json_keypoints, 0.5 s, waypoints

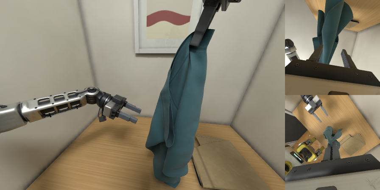R 424 -80 575, 13 22 -97, 87 -49 0, 3. L 462 90 308, -5 -93 -36, 100 -5 0, 60. Base. Head 9 23. Camera 132 14 544, 91 14 -39, 15 -99 0
{"right": {"points": [409.2, -106.3, 691.2, 414.3, -74.1, 575.1, 434.5, -85.4, 575.2]}, "left": {"points": [468.1, 202.1, 350.4, 502.0, 88.0, 307.7, 422.2, 92.2, 307.7]}, "base": [0.0, 0.0, 0.000], "head": [0.151, 0.402]}

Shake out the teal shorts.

{"right": {"points": [400.8, -101.2, 693.0, 418.3, -73.3, 577.1, 431.1, -88.6, 577.1]}, "left": {"points": [464.4, 200.1, 346.2, 501.5, 85.9, 306.5, 421.7, 88.0, 306.2]}, "base": [-0.1, 0.0, 0.000]}
